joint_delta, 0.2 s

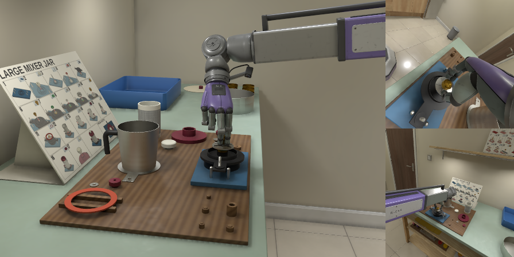R joints 9 82 176 35 -94 -109, 658 4 99, -1 0 -100, -15 99 0, 34, tips 15 23 122, 24 72 123, 6 72 122, -8 31 78, -18 32 70. Torso joints 694. Base. Camera 600 928 406, 14 -94 -30, -99 -15 2

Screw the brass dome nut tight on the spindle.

R500500501500497502499t500500500i500499500r500500500l500500500 B500500500
